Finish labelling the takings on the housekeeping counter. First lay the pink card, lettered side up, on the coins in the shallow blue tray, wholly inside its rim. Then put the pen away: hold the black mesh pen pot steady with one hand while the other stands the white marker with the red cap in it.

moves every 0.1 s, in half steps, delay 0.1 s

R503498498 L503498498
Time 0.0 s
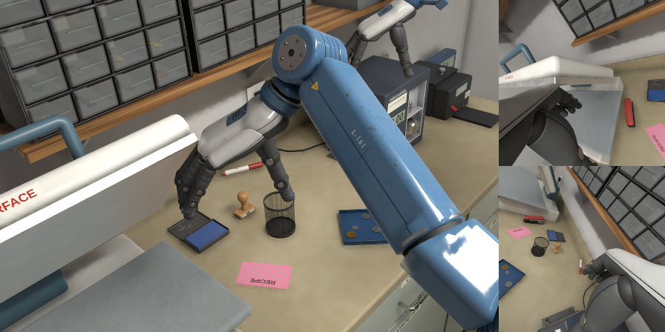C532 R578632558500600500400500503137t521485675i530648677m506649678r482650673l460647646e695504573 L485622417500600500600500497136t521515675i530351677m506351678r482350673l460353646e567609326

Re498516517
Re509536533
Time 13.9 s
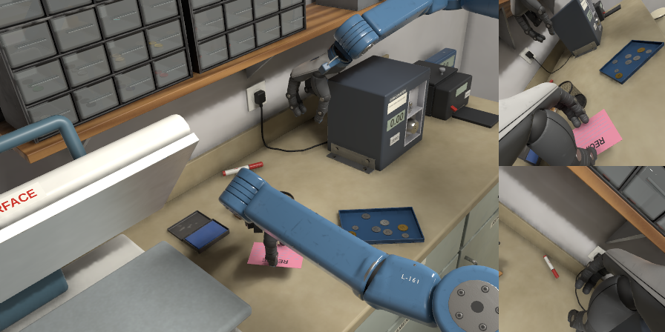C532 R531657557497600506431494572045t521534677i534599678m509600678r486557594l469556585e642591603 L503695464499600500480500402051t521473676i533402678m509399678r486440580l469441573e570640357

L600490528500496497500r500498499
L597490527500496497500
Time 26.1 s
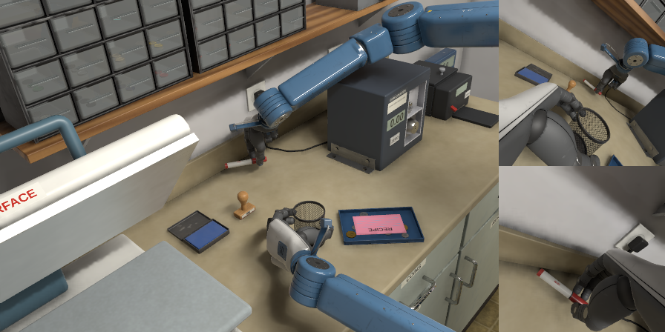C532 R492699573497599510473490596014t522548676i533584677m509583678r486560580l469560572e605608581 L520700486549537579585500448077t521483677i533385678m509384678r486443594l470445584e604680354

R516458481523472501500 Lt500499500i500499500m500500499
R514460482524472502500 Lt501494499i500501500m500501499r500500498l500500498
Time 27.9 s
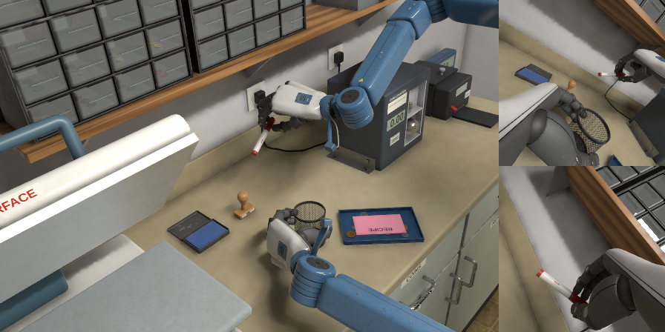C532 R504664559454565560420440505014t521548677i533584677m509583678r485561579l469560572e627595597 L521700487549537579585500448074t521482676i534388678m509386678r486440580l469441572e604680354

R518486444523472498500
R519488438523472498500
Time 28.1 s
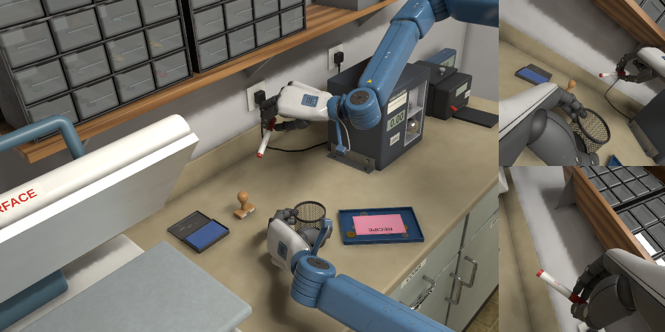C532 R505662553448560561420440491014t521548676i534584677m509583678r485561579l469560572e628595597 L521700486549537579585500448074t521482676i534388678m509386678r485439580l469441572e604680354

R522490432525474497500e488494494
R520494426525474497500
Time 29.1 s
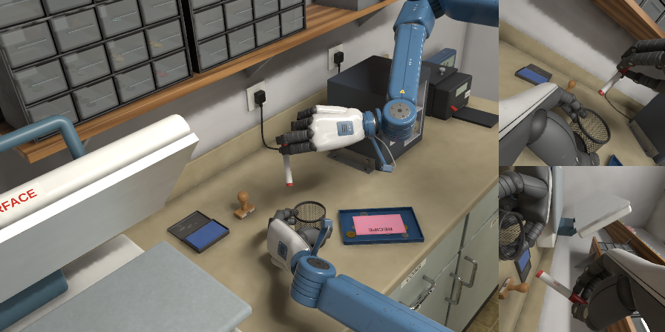C532 R514659514424537553436466431014t521548676i534584677m509583678r485561579l469560572e620593593 L521700486549537579585500448074t522482676i534388678m509386678r485439580l469441572e604680354

R519496431522476496500
R515494439519478496500
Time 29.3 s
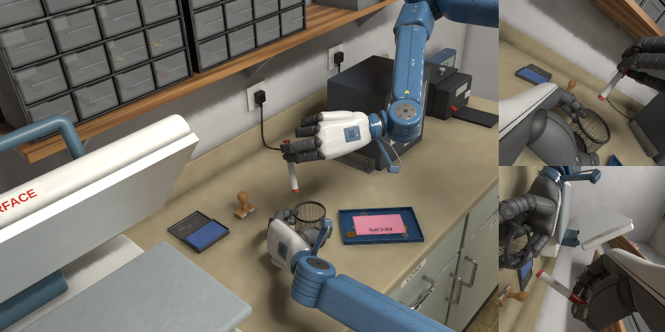C532 R515658506420533549442474423014t521548676i534584677m509583678r485561579l469560572e618593592 L521700486549537579585500448074t522482676i534388678m509386678r485439580l469441572e604680354

R513496450515482496500
R511496464510486497500
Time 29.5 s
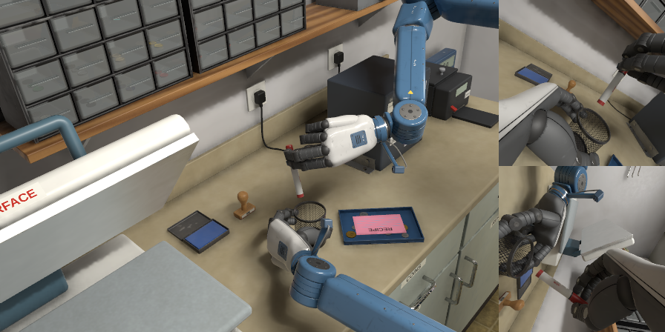C532 R517658500417531546448480417014t521548676i534584677m509583678r485561579l469560572e616592591 L521700486549537579585500448074t522482676i534388678m509386678r485439580l469441572e604680354

R507496480506492498500
hold
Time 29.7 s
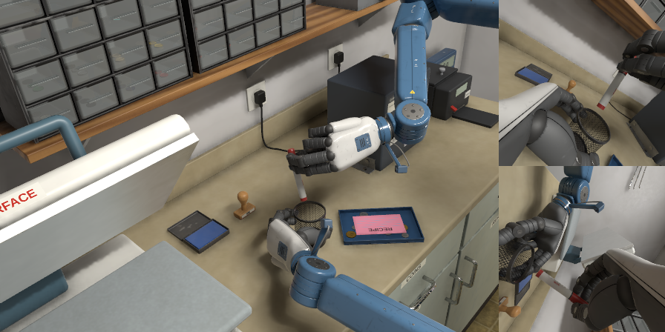C532 R517658497415530543451484414014t521548676i534584677m509583678r485561579l469560572e615592591 L521700486549537579585500448074t522482676i534388678m509386678r485439580l469441572e604680354

hold
hold
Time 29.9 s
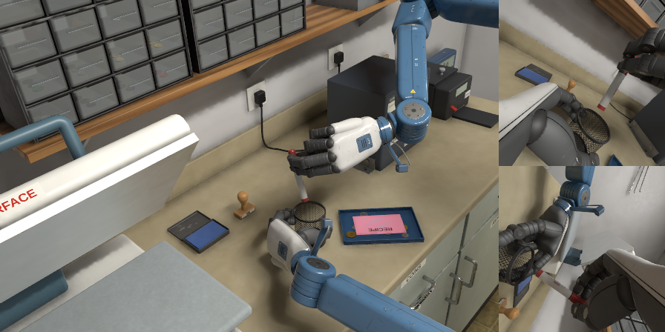C532 R517657496415530543451484414014t521548676i534584677m509583678r485561579l469560572e615592591 L521700486549537579585500448074t522482676i534388678m509386678r485439580l469441572e604680354

R505518494
R509542488e478522484
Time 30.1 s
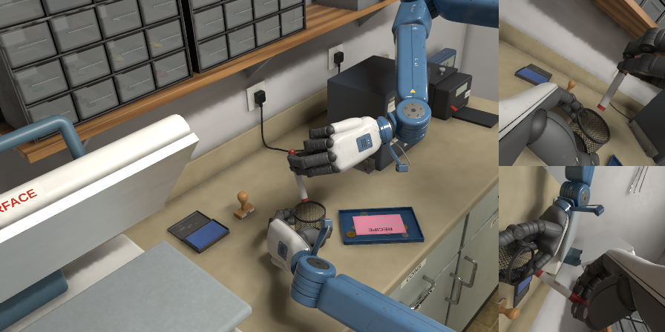C532 R517658496415530543451484414014t521548676i534584677m509583678r485561579l469560572e615592590 L521700486549537579585500448074t522482676i534388678m509386678r485439580l469441572e604680354

R512564483e468530477
R513570480e469542475
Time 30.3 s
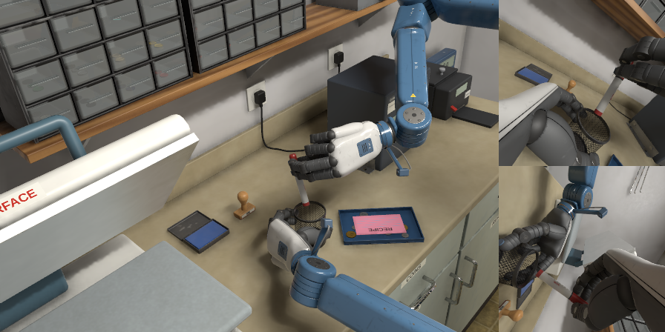C532 R518663495415530543451484414014t521548676i534584677m509583678r485561579l469560572e612595588 L521700486549537579585500448074t522482676i534388678m509386678r485439580l469441572e604680354

R515574479e485568479
R514568482e492568483
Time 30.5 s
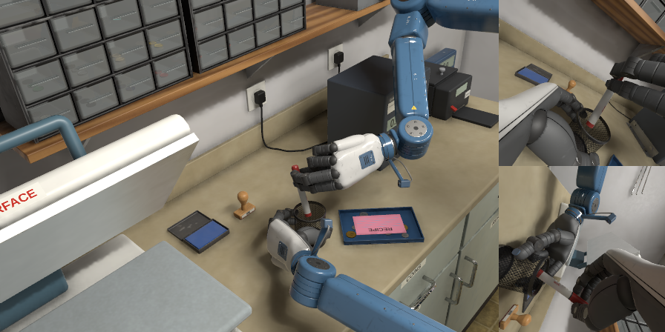C532 R519672493415530543451484414014t521548676i534584677m509583678r485561579l469560572e610602586 L521700486549537579585500448074t522482676i534388678m509386678r485439580l469441572e604680354

R514560485e490550483
R512546486e485530484
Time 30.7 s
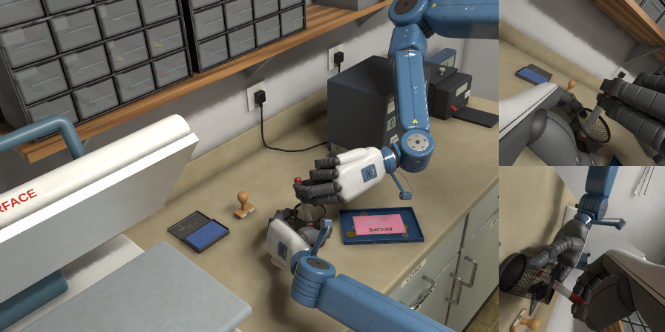C532 R521679491415530543451484414014t521548676i534584677m509583678r485561579l469560572e609608584 L521700486549537579585500448074t522482676i534388678m509386678r485439580l469441572e604680354

R508534491
R507522492
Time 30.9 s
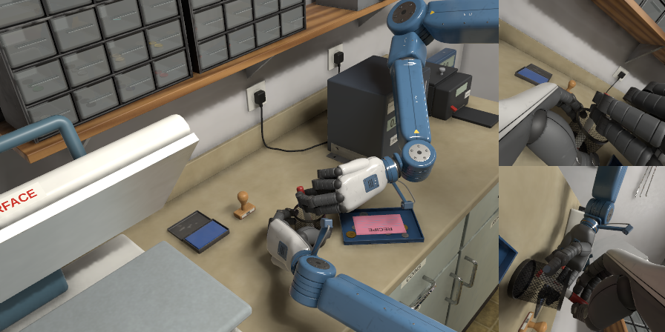C532 R522684490415530543451484414014t521548676i534584677m509583678r485561579l469560572e608610583 L521700487549537579585500448074t522482676i534388678m509386678r485439580l469441572e604680354

R504510495
hold
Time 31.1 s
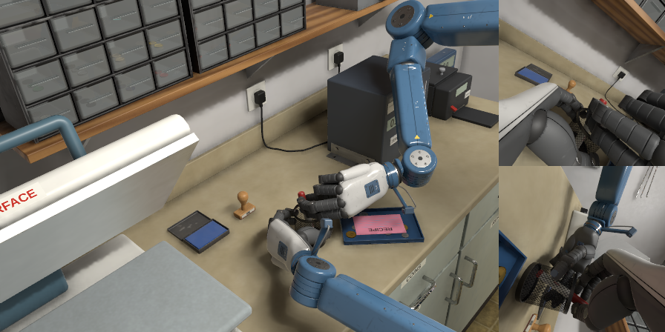C532 R522686490415530543451484414014t521548676i534584677m509583678r485561579l469560572e608611582 L521700486549537579585500448074t522482676i534388678m509386678r485439580l469441572e604680354

R502496499
hold
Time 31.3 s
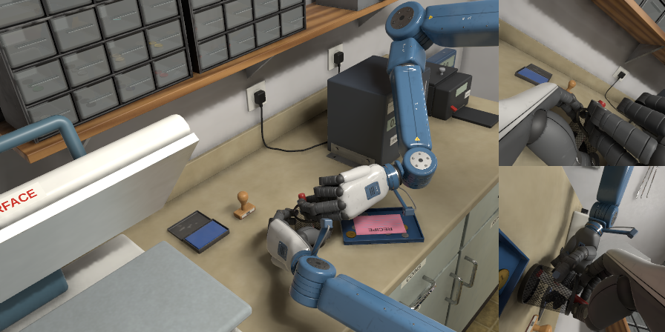C532 R522686490415530543451484414014t521548676i534584677m509583678r485561579l469560572e608611582 L521700486549537579585500448074t522482676i534388678m509386678r485439580l469441572e604680354

Rt501508498i499497499m499495497
Rt500503499i500499499m500498499
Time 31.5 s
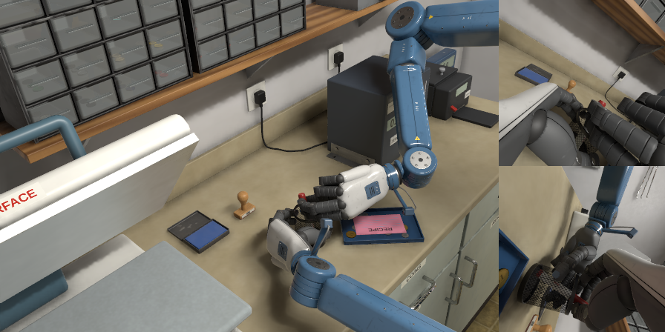C532 R522686490415530543451484414014t521548676i534584677m509583678r485561579l469560572e608611582 L521700486549537579585500448074t522482676i534388678m509386678r485439580l469441572e604680354

Rt500499500i500501500m500501500
hold
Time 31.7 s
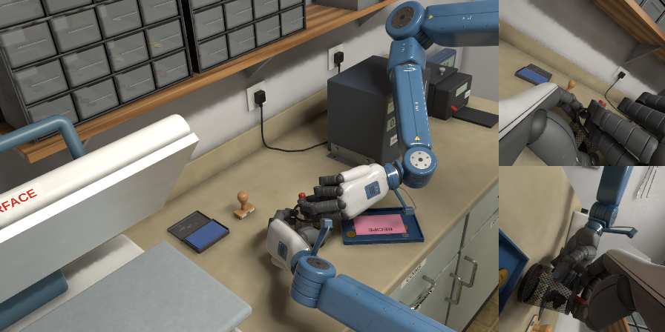C532 R522686490415530543451484414016t521547676i534584677m509583678r485561579l469560572e608611582 L521700486549537579585500448074t522482676i534388678m509386678r485439580l469441572e604680354

Rt500499500i500501500m500501500
Ri500501500m500501500
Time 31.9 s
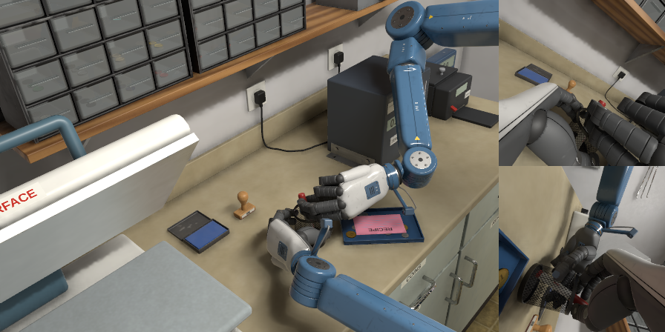C532 R522686490415530543451484414017t521546676i534585677m509585678r485561579l469560572e608611582 L521700486549537579585500448074t522482676i534388678m509386678r485439580l469441572e604680354

Rt500497500i500503500m500503500
Rt500493500i500507500m500509500r500498505l501498505
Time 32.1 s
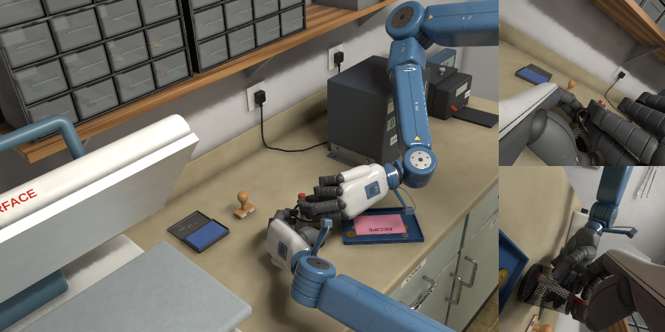C532 R522686490415530543451484414018t521546676i534586677m509585678r485561579l469560572e608611582 L521700486549537579585500448074t522482676i534388678m509386678r485439580l469441572e604680354

Rt500491501i500509501m500510500l500498504
Rt500494501r501496506l500497508
